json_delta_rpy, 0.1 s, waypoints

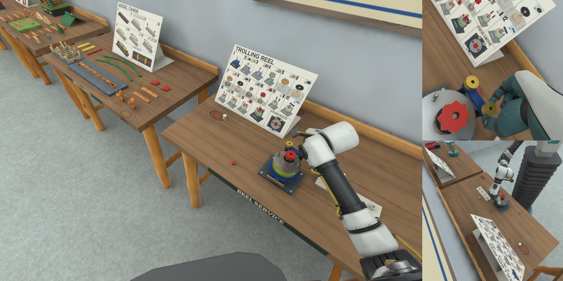R 455 -436 965, 0 0 -100, 91 -42 0, 10, tips 15 29 124, 15 65 125, 7 43 73, -10 40 65, -22 39 58. Base. Camera 67 -19 1554, 64 -11 -76, -18 -98 0

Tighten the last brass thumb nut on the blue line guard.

{"arm": {"position": {"x": -0.1, "y": 0.7, "z": 0.8}, "rotation": {"roll": 0.0, "pitch": -0.1, "yaw": -0.5}, "grip": 0.00, "thumb": {"thumb_x": 3.3, "thumb_y": 28.0, "thumb_z": -11.6}, "index": {"index_x": 5.0, "index_y": -28.5, "index_z": -12.1}, "middle": {"middle_x": 0.0, "middle_y": 0.1, "middle_z": -4.1}, "ring": {"ring_x": 0.0, "ring_y": -0.1, "ring_z": -4.2}, "little": {"little_x": 1.2, "little_y": 1.0, "little_z": -3.2}}, "base": {"forward": 0.1, "left": 0.0, "turn_left": 0.0}}
